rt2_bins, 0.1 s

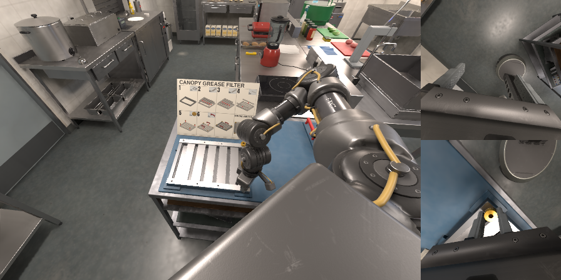R 291 -344 67, 0 0 -100, -28 96 0, 27. L 418 475 325, 0 0 -100, 0 -100 0, 110. Base. Head -35 48. Camera 115 -45 700, 55 -38 -74, -57 -82 0

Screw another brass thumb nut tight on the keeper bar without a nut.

0 128 128 128 128 128 126 158 128 128 128 128 128 128 0 128 128 128 128 128
